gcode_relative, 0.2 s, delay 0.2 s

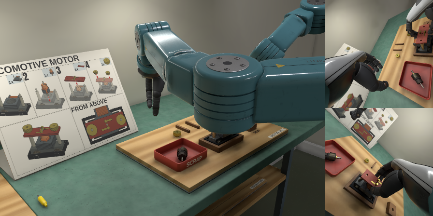R 511 8 109, 0 0 -100, 99 -15 0, 29, tips 15 25 124, 24 69 125, 6 69 125. L 613 210 171, 0 0 -100, -72 69 0, 42, tips 15 -18 124, 24 -75 125, 7 -75 125. Base. Camera 114 822 472, 57 -74 -36, -79 -61 1

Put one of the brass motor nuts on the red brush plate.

T1 G91 G1 X0.0 Y0.0 Z0.0 A0.0 B0.0 C0.0 S14.0
